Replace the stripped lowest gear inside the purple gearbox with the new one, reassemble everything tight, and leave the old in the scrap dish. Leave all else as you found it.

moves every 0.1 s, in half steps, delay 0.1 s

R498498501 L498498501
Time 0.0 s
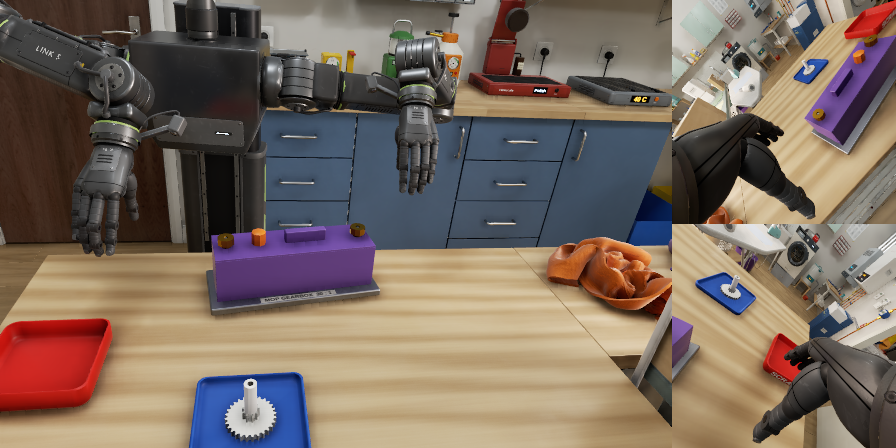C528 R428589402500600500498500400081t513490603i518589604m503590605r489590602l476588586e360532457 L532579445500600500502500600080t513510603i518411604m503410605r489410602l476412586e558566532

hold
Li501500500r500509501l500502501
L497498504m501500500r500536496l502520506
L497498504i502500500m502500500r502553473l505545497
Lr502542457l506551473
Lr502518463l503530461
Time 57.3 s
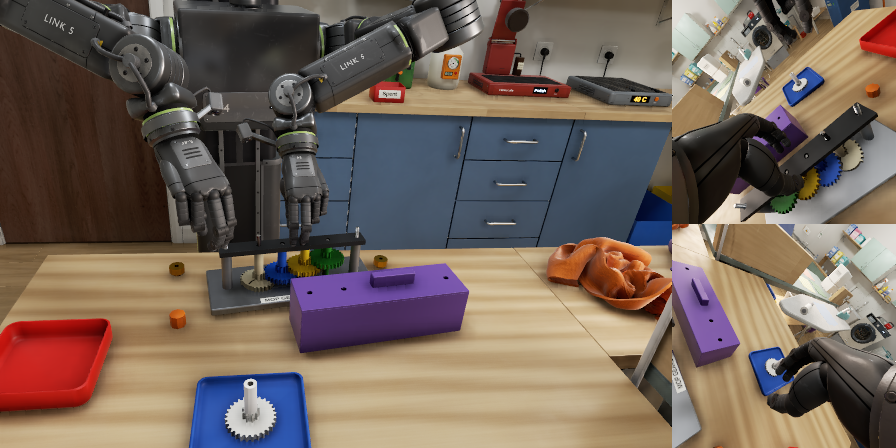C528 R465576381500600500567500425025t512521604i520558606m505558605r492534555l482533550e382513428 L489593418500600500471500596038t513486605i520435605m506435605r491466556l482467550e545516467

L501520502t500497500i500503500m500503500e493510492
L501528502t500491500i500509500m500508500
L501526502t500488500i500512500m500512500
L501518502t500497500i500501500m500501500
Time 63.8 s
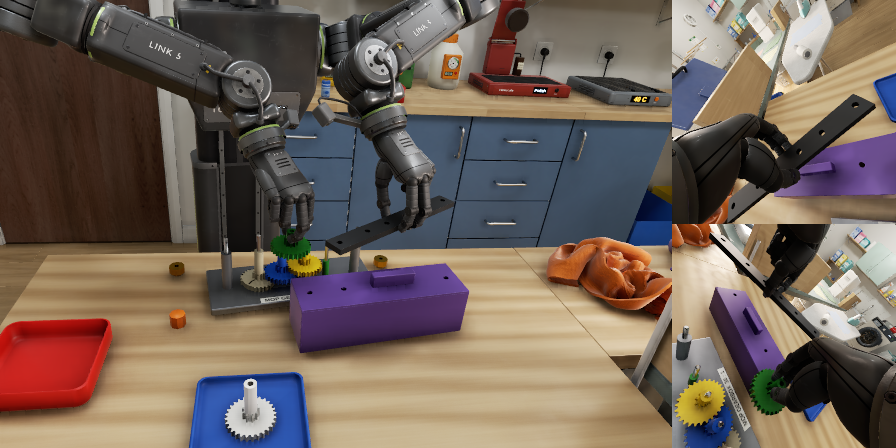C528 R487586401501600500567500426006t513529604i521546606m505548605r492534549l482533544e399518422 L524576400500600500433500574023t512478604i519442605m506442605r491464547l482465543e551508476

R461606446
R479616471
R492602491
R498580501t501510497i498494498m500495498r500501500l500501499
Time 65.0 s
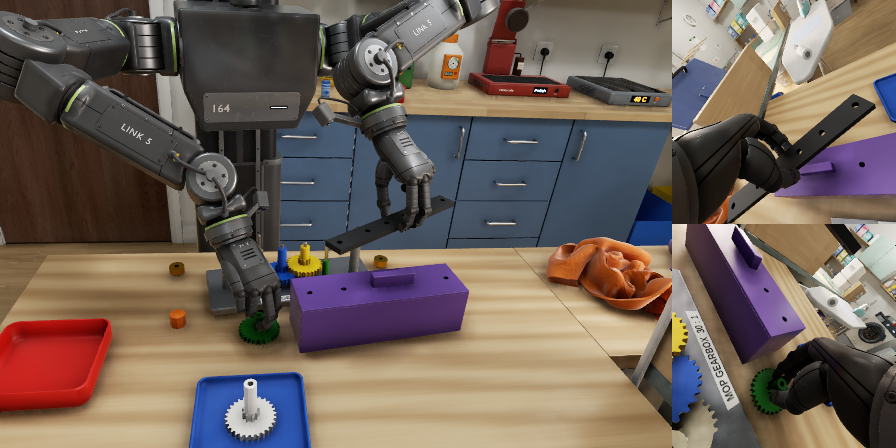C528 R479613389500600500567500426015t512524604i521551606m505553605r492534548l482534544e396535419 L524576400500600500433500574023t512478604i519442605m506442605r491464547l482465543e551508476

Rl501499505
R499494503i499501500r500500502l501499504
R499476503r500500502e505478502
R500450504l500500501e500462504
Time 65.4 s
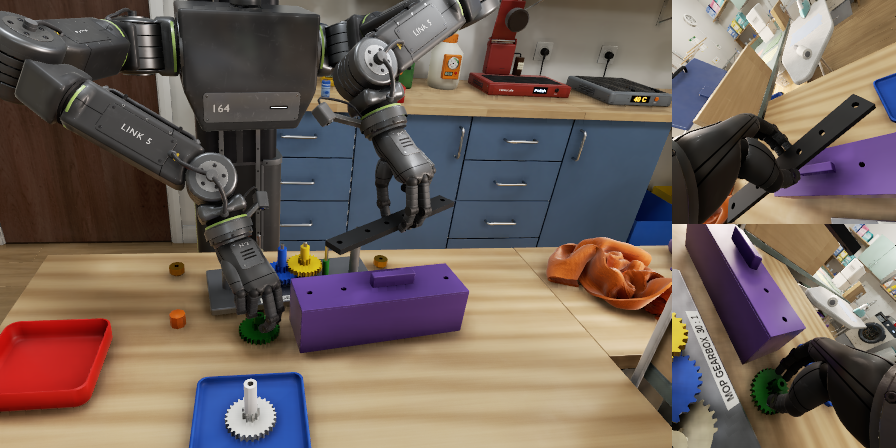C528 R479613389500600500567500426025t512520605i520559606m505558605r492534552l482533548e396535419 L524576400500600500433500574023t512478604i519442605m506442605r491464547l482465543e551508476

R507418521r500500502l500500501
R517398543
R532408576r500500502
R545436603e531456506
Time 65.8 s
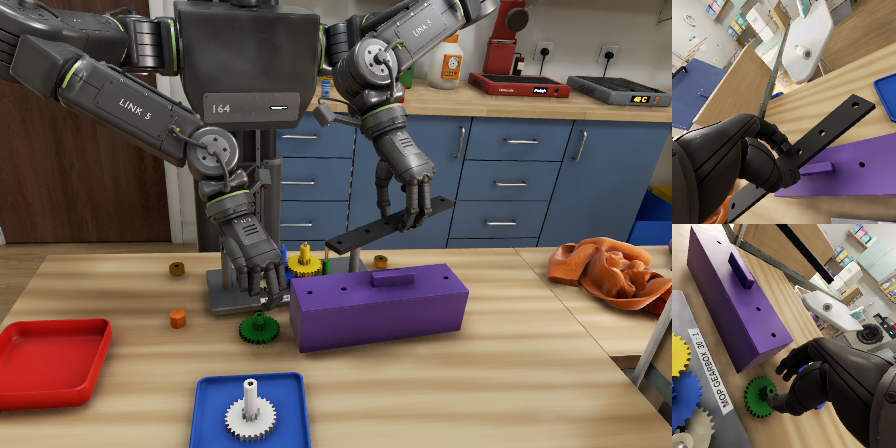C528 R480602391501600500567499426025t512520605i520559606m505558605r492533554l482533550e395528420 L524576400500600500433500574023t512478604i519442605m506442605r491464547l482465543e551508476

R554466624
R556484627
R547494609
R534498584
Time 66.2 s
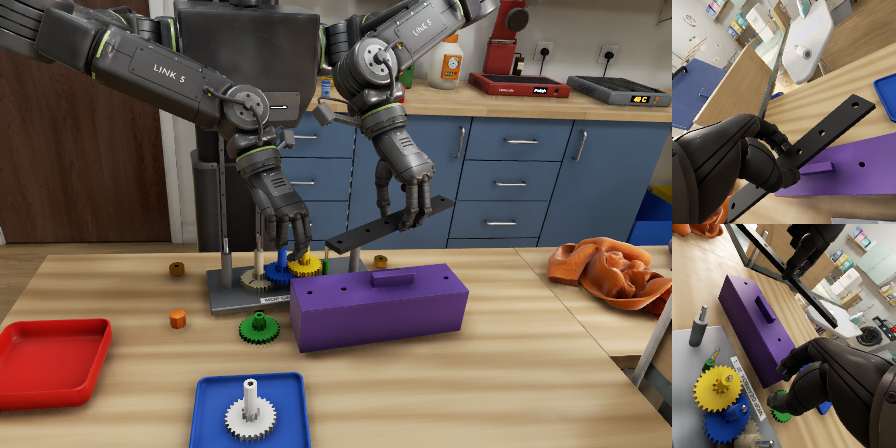C528 R488594409500600499567499426025t512520605i520559606m505558605r492533555l482533550e402522420 L524576400500600500433500574023t512478604i519442605m506442605r491464547l482465543e551508476

R520498551
hold
hold
hold
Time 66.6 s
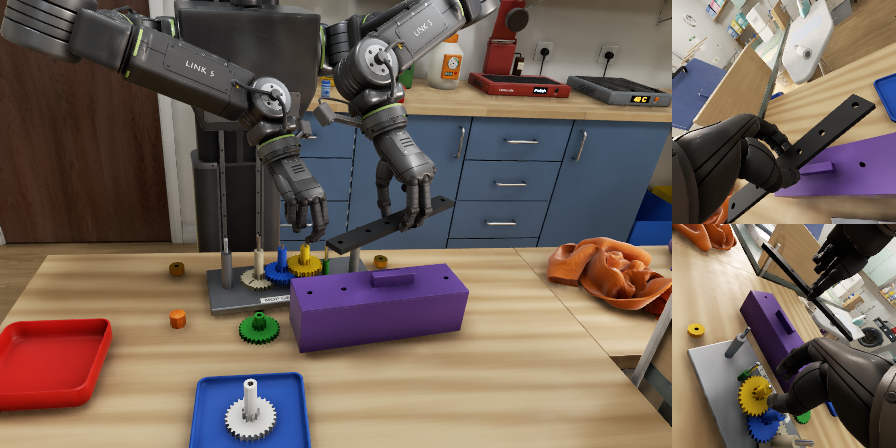C528 R493594420500600500567500426025t512520605i520559606m505558605r492533555l482533550e408522420 L524576400500600500433500574023t512478604i519442605m506442605r491464547l482465543e551508476

hold
hold
Lt501483495i500509498m499509497
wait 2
R499516503
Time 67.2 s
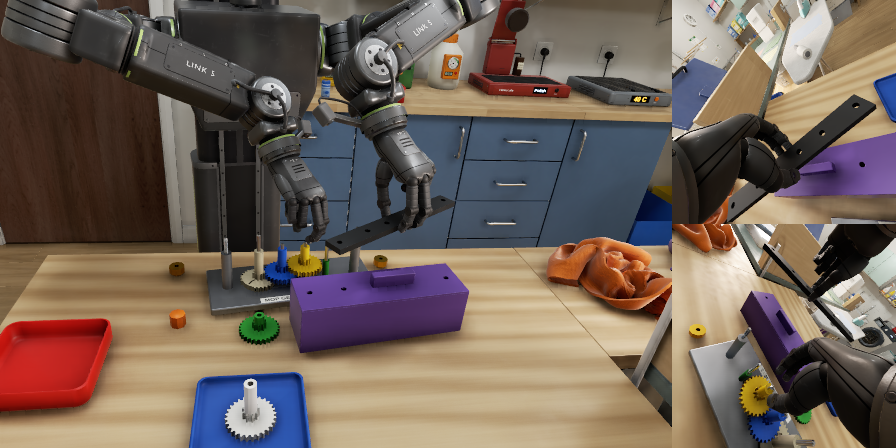C528 R493594420500600500567500426025t512520605i520559606m505558605r492533555l482533550e408522420 L524576400500600500433500574023t512478604i520443605m505442605r491464547l482465543e551508476

R499532503t500505500i500495500m500497500e510514497
R499542503t500507500i500493500m500495500e513524495
R498540501t500507500i500493500m500495500
R499526503t500507499i500493499m500494499
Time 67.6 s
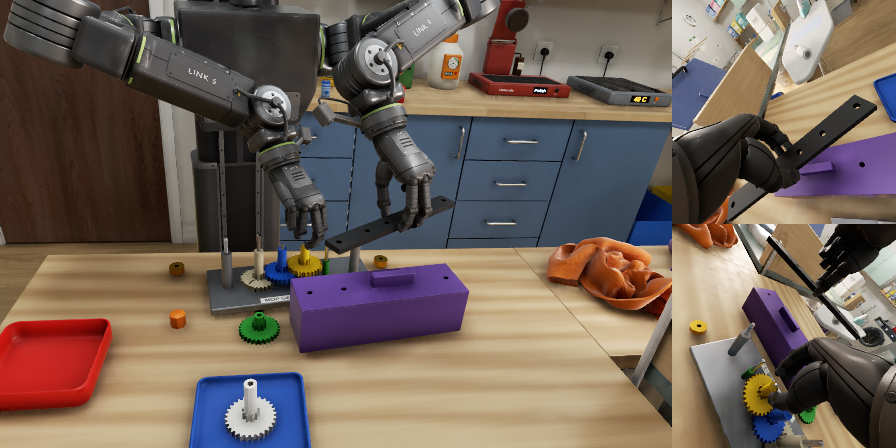C528 R493598420500600500567500426018t512524605i520555606m505555606r492533555l482533550e409524420 L524576400500600500433500574023t512478604i521443605m505442605r491464547l482465543e551508476

Rt500507499i500493499m500494499
R499504503t500503500m500495500
Rt501505498i500498499m500499499
Rt502511496i499497498m500498498r499501498l500500498
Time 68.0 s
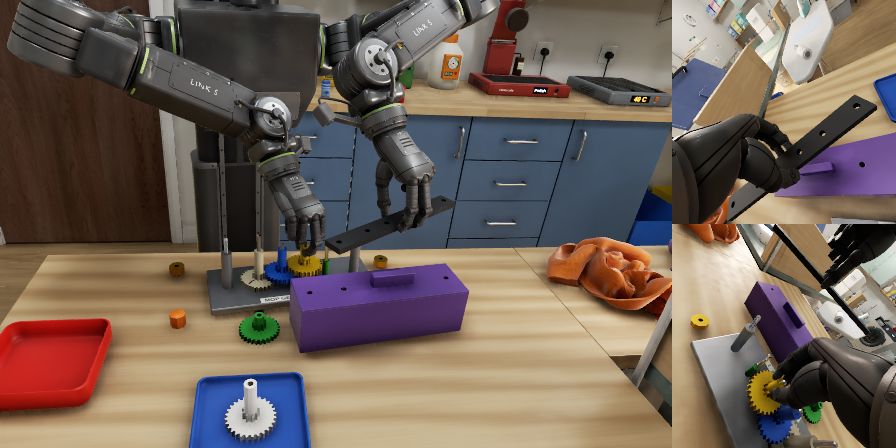C528 R493601420500600500567500426008t512528605i520548606m505550605r492533555l482533550e410526419 L524576400500600500433500574023t512478604i521443605m505442605r491464547l482465543e551508476

R498498501t502517494i499494498m500495497r500500497
R498480501t502515494i498493497l501500498
R498458501t502514495r500500498l501501498
R498432501i498492497m500494497r500500498
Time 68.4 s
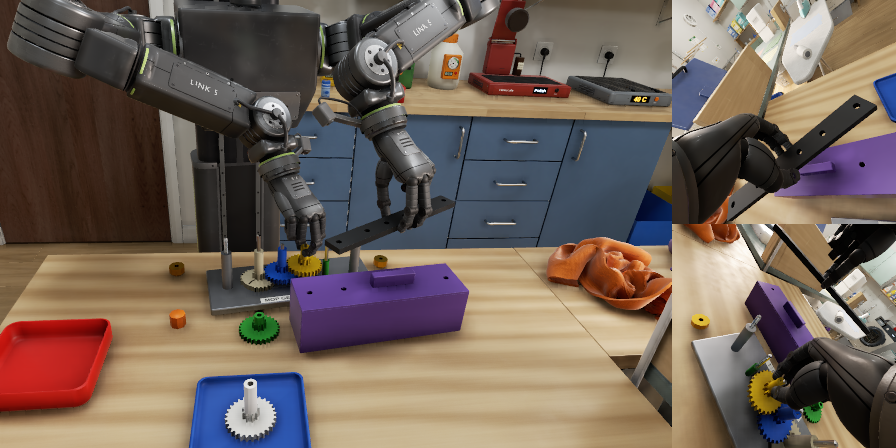C528 R493601420500600500567500426007t512531604i520549605m505550605r492534553l482533548e410526419 L524576400500600500433500574023t512478604i521443605m505442605r491464547l482465543e551508476

R498414501r500500498l500500498e486444515
R493400495501502502500
R484396484r500500498l500500498
R463428459
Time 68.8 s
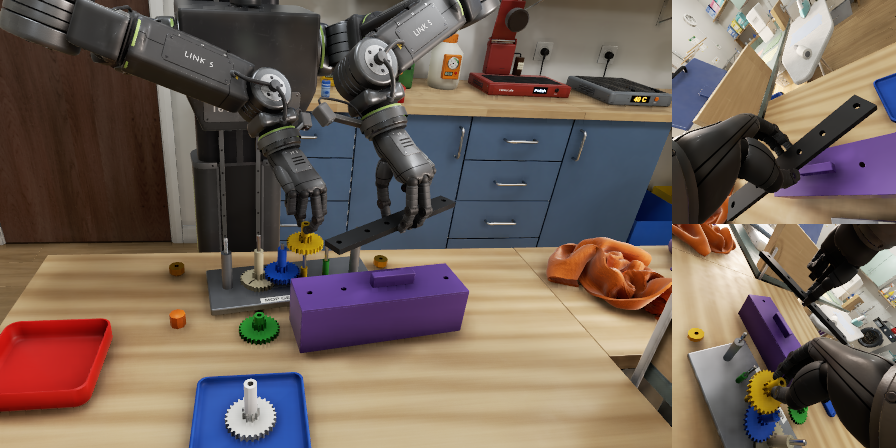C528 R493589419500600500567500426007t512530604i520549605m506550605r492534551l482533546e407518421 L524576400500600500433500574023t512478604i521443605m505442605r491464547l482465543e551508476

R442472434500500500500
R425520416r500501498l500501499e422524500
R419550410
R420564412
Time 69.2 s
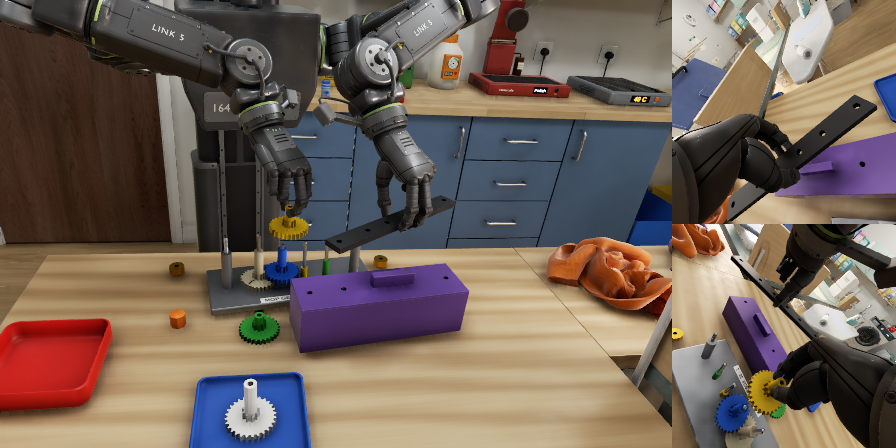C528 R485581410500600500566500425007t512530604i520549605m506550605r492534549l482534544e396516423 L524576400500600500433500574023t512478604i521443605m505442605r491464547l482465543e551508476

R424570414
R425570416r499501499l500501499
R426574418e455544502
R433580425e472542500
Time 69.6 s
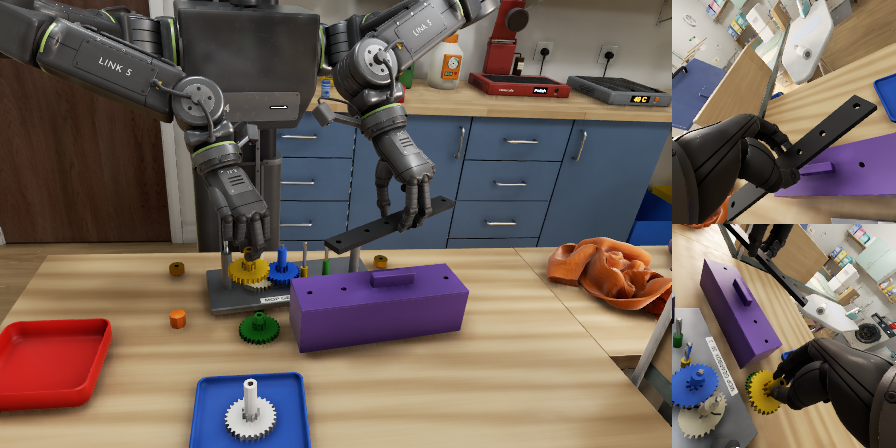C528 R473592396500600501567500425007t512530604i520549605m506550605r492535548l482535543e385524423 L524576400500600500433500574023t512478604i521443605m505442605r491464547l482465543e551508476

R443584440
R465574462
R481560483t502510496i499494498m499495498r500501500
R494538497t501504499i500498499m500498499 Lt503483495
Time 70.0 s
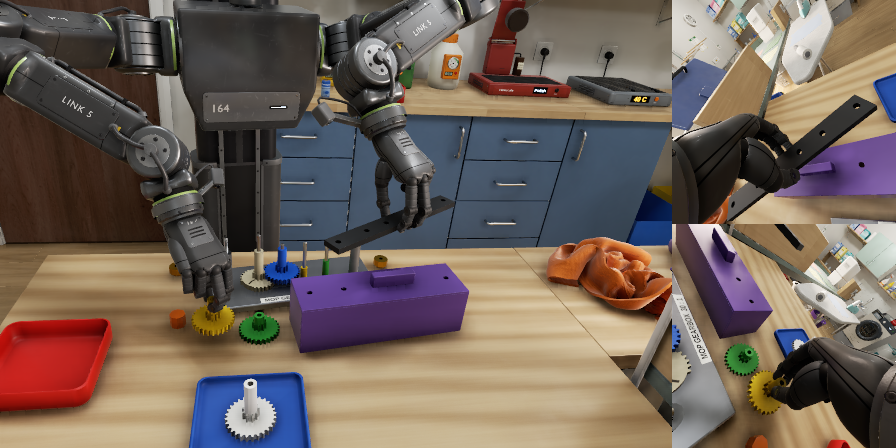C528 R463605385500600501567500425007t512530604i520549605m506550605r491535547l482535543e381530423 L524576400500600500433500574023t512478604i521443605m505442605r491464547l482465543e551508476

R499520503t500499500i500501500m500501500r500499500
Rt500499500i500501500m501502500r500499500
Rt500498500i500502500m500502500
Rt500498500i500503500m500503500
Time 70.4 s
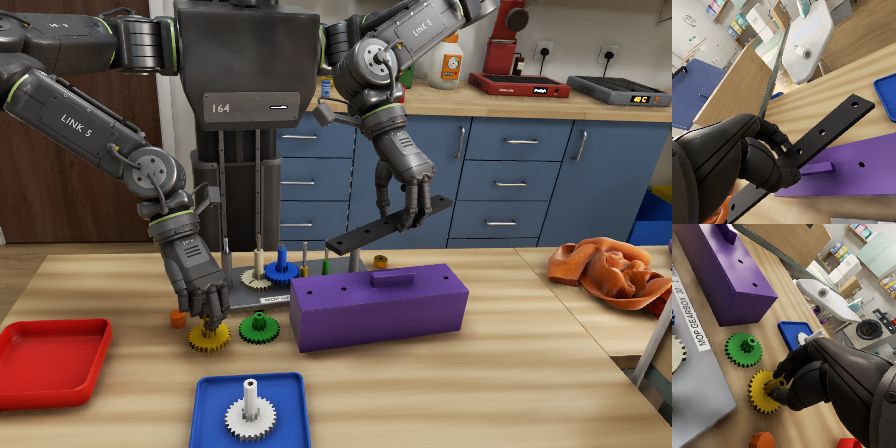C528 R462610384500600500567500425010t512529604i520550605m505552605r492535547l482535543e381534422 L524576400500600500433500574023t513478604i521443605m505443605r491464547l482465543e551508476

Rt500494500i500507500m500506500r500500501l500499501
Rt500493500r500499503
Rl500498504
R499496503r500499505l500499503
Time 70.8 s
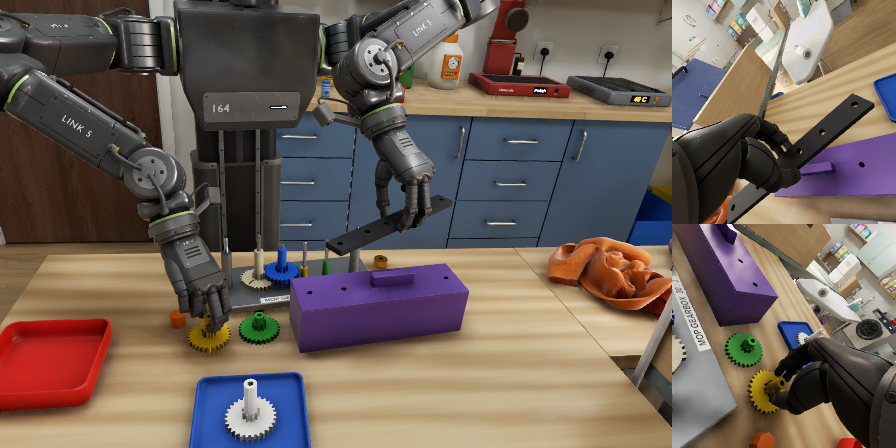C528 R462610384500600500566500425021t512523604i520556605m506557605r492534548l482534544e381534422 L524576400500600500433500574023t513478604i521442605m505443605r491464547l482465543e551508476

R504480507r500500504l501498503
R509458516r500500503l501499502
R525436541r500500503l501499502 Lt500483495m500508497
R544424569r500500502e517458502
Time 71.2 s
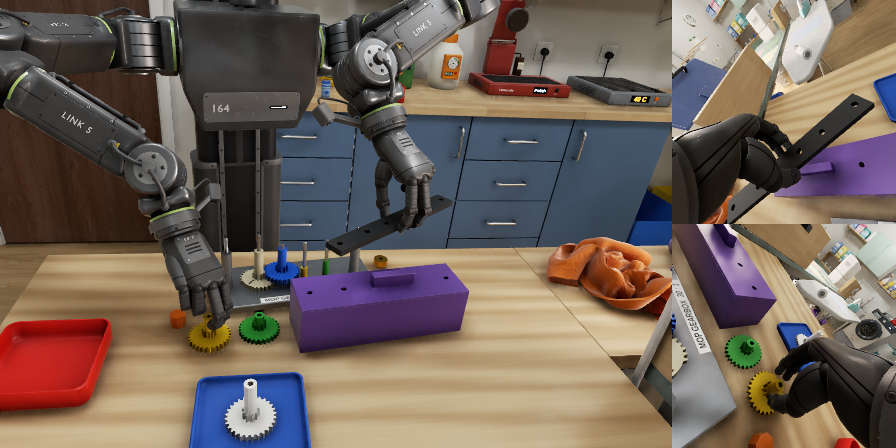C528 R463608385500600500566500425025t512521604i520558605m506558605r492534553l482532547e381533423 L524576400500600500433500574023t513478604i521442605m505443605r491464547l482465543e551508476

R558420591500502500500l500500501e530452499
R565422603
R567424607l500501501
R568432609500502500500
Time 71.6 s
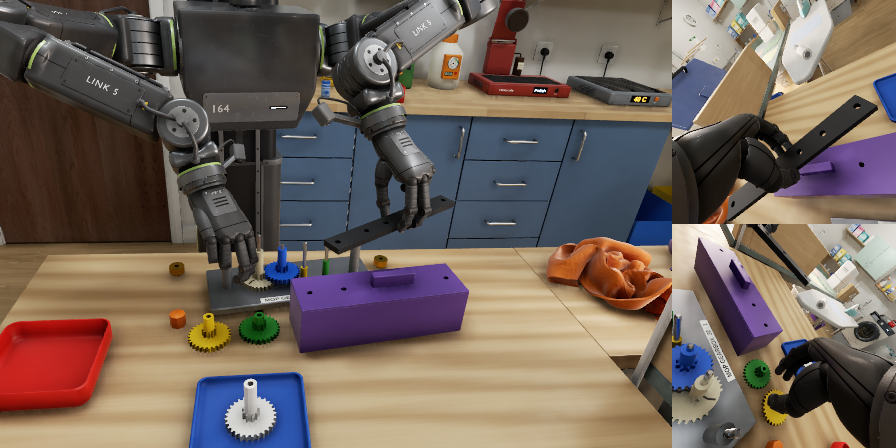C528 R471596397500600500566500425025t512521604i520558605m506558605r492534555l482532549e384525423 L524576400500600500433500574023t512478604i521443605m505442605r491464547l482465543e551508476

R563460600
R555496589e573490491
R539526561e559506490
R521540534
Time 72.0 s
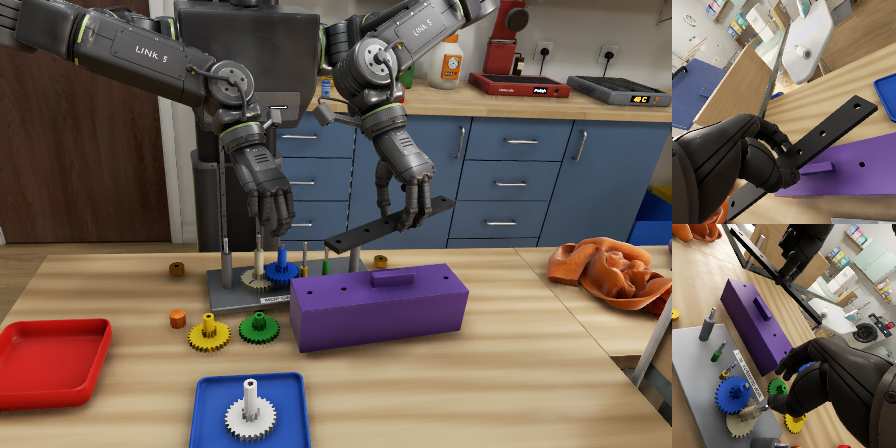C528 R481588413500600500565500424025t512521604i520558605m506558605r492534555l482533550e394520422 L524576400500600500433500574023t512478604i521443605m505442605r491464547l482465543e551508476

R505534513
R500520504
Lt503483495i498509497
hold
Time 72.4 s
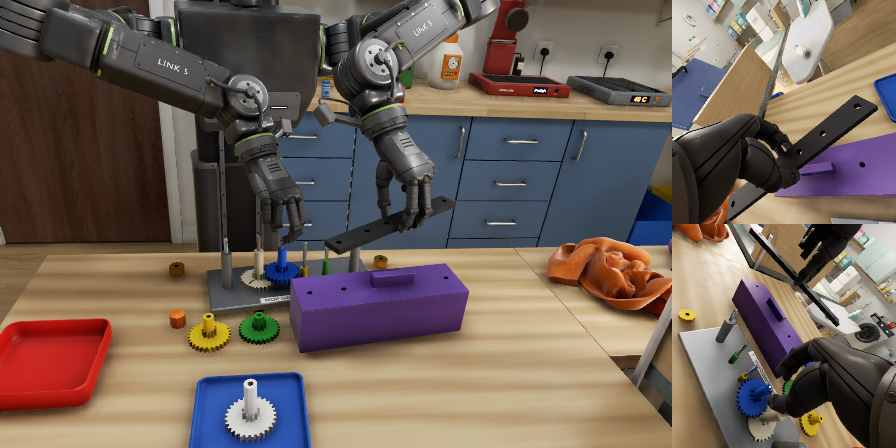C528 R484594417500600500565500424025t512521604i520558605m506558605r492534555l482533550e399523421 L524576400500600500433500574023t512478604i521443605m505442605r491464547l482465543e551508476

hold
hold
hold
hold
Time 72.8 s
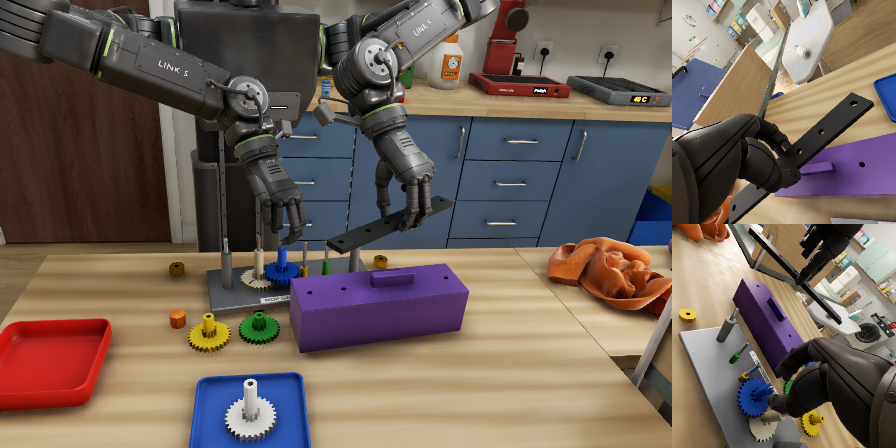C528 R484594417500600500565500424025t512521604i520558605m506558605r492534555l482533550e399523420 L524576400500600500433500574023t513478604i520443605m505443605r491464547l482465543e551508476

hold
R498514501500502500500
R498530501t501503500i499497500m500498500
R498542501t501505500i499495500m500496500 Lt501483495
R498540501i500495500
R499528503t500504500i500495500m500496500
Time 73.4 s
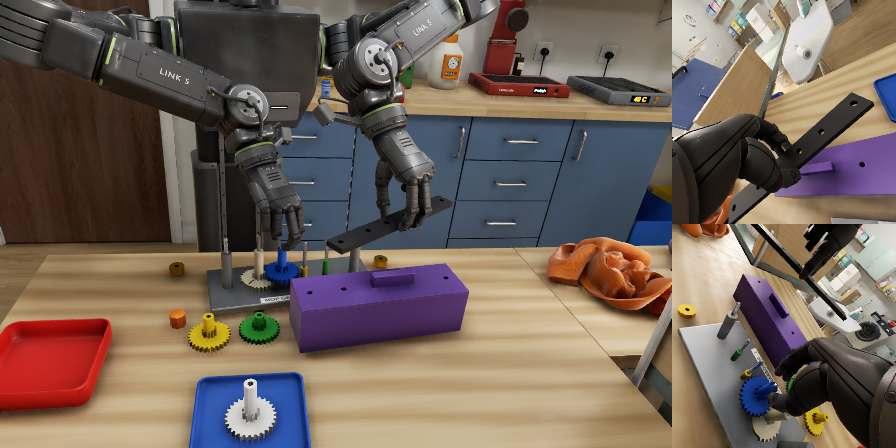C528 R484598417500600500564500424020t513523604i520555605m506557605r492534555l482533550e400526420 L524576400500600500433500574023t513478604i520443605m505443605r491464547l482465543e551508476

Rt500504500i500495500m500496500
Ri500495500m500496500
Rt500504500i500494500m500496500
Rt500499500i500499500m500496501
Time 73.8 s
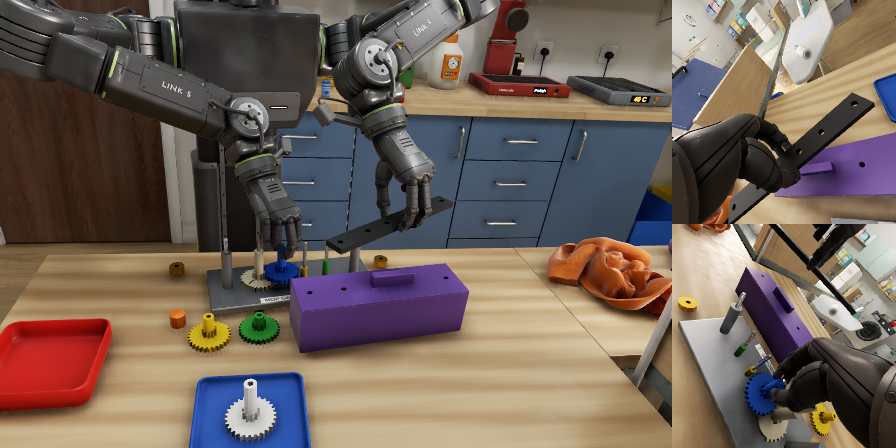C528 R484601417500600500564500423011t513527604i520549606m506552605r492534555l482533550e400528419 L524576400500600500433500574023t513478604i520443605m505443605r491464547l482465543e551508476

R498496501t500503499i499498499m500499500
R498480501t501509497i499495498m499497498r500500499l500500499
R499458503t501512496m499497497r500500497l500500498e497472506
R499432503t501510497i499494498l501500498e492456511
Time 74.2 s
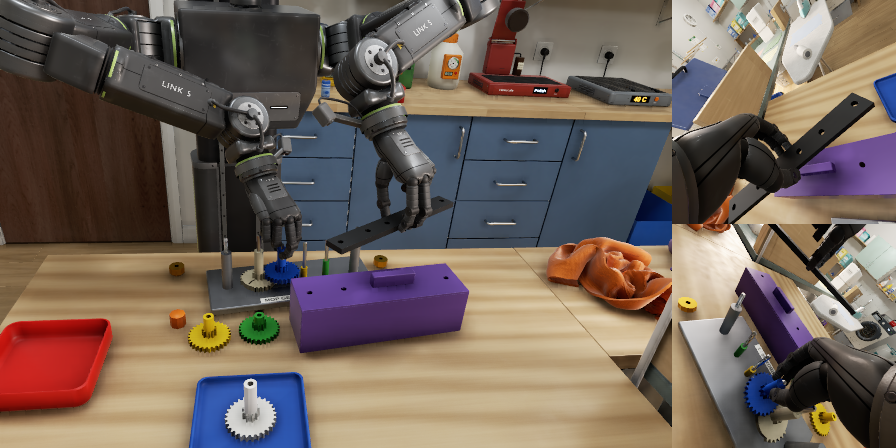C528 R484601417500600500564500424009t513528604i520548606m505550605r492534555l482533550e400528419 L524576400500600500433500574023t513478604i520443605m505443605r491464547l482465543e551508476

R499416503t501510497i498493497m500496498l501501498e486442515
R497400502r500500498l501501498
R491394500t501511496i498492497r500500498l500500498 Lt500483495
R464400493t501513496m500495498r500500498l500500498
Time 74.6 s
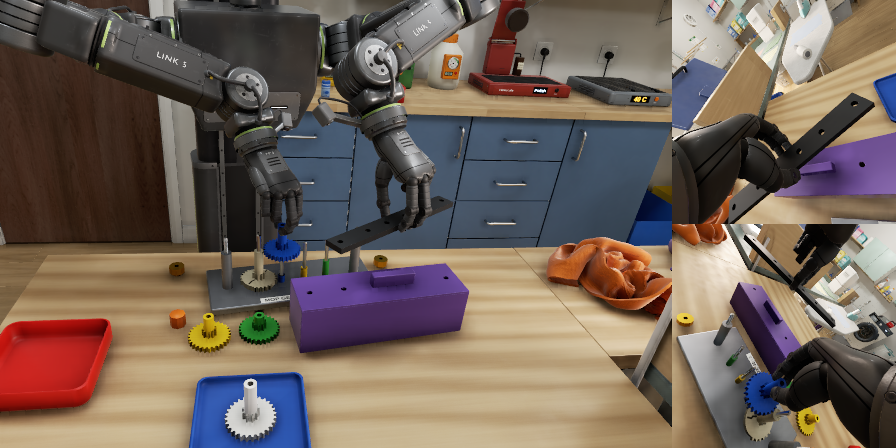C528 R484589417500600500564500423007t513529604i520548605m505550604r492534552l483534547e398520422 L524576400500600500433500574023t513478604i520443605m505443605r491464547l482465543e551508476

R433416483t502514495i498492497r500500498l500500498
R402450473m500494498r500500498e390490532
R384482465r500501498l500501498e378512536
R374510463t502513496i498491497
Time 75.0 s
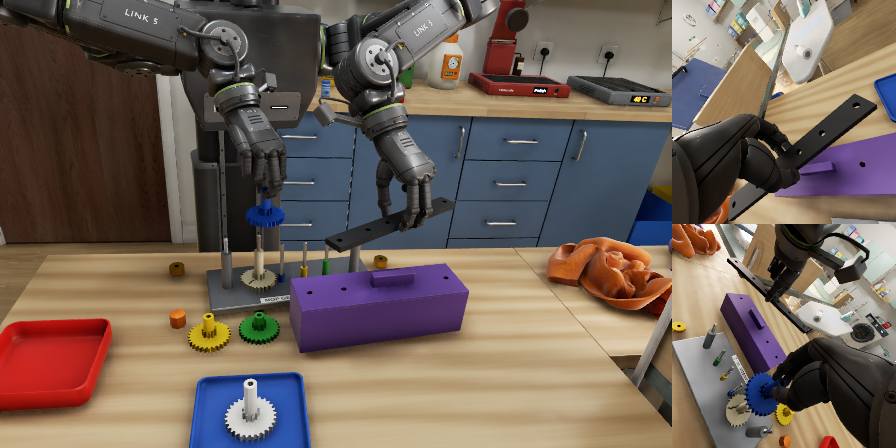C528 R476574415500600500564500424006t512530604i520548605m505550604r492534549l482534544e386514426 L524576400500600500433500574023t512478604i520443605m505442605r491464547l482465543e551508476

R374526463
R380544467
R391560470r500501499
R414586477e434558533
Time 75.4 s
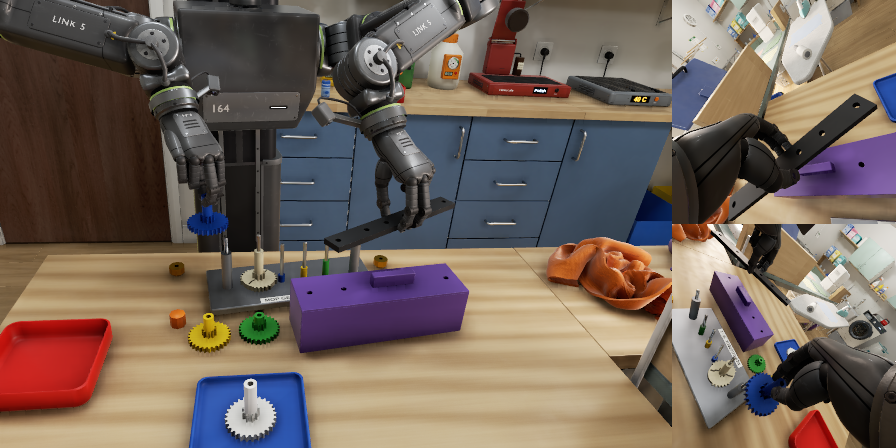C528 R455577408501600500565499424006t512530604i520547606m505550605r492534548l482535543e365520433 L524576400500600500433500574023t512478604i520443605m505442605r491464547l482465543e551508476

R438604484e461556517
R467616494e492548498
R486616499
R497598502
